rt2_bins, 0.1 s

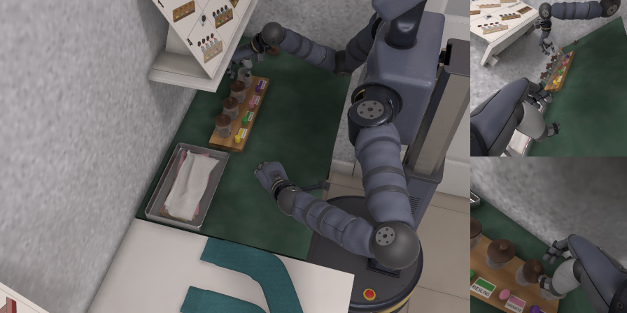R 553 -146 139, 6 4 -100, 100 7 6, 29, tips 15 25 124, 23 69 125, 7 69 125, -10 40 66, -21 39 59. L 299 270 157, 21 -27 -94, -57 74 -35, 40, tips 15 -19 124, 21 -74 125, 4 -74 126, -13 -75 122, -28 -77 110. Base. Camera 67 1087 1372, 24 -57 -79, -94 -33 -5

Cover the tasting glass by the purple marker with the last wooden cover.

0 126 115 129 128 128 124 176 128 128 128 128 128 128 128 128 128 128 128 128 128 128 128 128 128 128 128 128 128 149 128 128 128 128 128 128 128 128 128 128 128 128 128 128 128 128 128 128
